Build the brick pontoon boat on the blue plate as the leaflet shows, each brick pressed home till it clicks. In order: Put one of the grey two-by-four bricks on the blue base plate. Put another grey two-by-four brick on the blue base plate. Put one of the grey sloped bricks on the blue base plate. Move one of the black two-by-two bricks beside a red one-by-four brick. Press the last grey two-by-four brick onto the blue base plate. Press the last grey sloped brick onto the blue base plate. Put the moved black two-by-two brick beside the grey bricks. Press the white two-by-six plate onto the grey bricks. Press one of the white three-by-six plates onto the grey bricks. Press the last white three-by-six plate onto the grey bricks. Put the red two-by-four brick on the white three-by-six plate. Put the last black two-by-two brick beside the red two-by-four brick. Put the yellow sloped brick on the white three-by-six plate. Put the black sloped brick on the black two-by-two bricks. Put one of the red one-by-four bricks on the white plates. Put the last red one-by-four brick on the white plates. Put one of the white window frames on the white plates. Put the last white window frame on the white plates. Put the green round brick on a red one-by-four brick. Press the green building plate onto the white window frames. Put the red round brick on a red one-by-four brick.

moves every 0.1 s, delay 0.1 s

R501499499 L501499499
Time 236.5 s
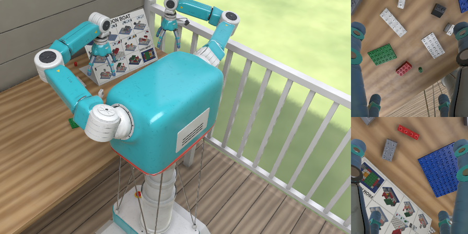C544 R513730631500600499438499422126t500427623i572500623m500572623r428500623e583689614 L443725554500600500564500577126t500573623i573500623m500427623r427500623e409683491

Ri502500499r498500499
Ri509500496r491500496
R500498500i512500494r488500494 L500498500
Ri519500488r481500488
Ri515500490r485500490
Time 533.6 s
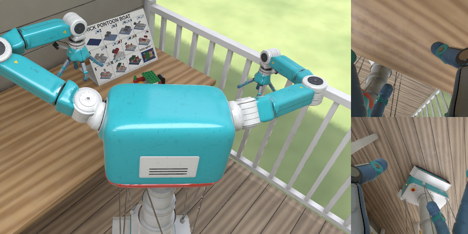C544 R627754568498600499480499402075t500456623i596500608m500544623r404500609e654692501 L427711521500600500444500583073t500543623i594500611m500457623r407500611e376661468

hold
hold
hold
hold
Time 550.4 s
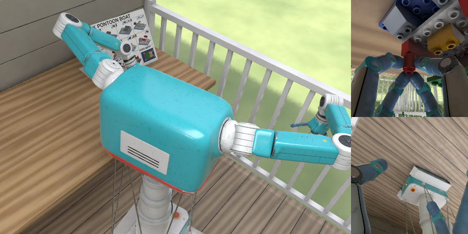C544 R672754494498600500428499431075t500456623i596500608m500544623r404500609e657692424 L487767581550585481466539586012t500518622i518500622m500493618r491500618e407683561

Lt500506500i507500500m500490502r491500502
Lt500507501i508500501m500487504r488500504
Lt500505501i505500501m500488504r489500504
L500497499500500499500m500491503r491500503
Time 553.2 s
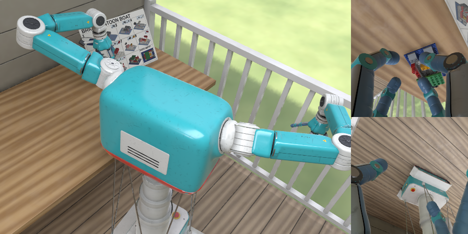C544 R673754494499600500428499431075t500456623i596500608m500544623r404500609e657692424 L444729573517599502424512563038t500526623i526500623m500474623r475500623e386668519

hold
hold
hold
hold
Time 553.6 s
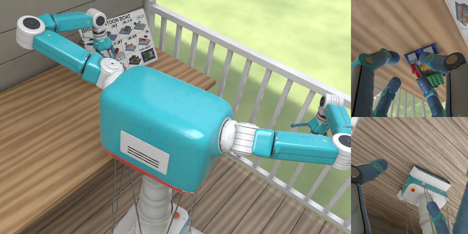C544 R673754494499600500428499431075t500456623i596500608m500544623r404500609e657692424 L444729573517598502424512563038t500526623i526500623m500474623r475500623e386668519

done
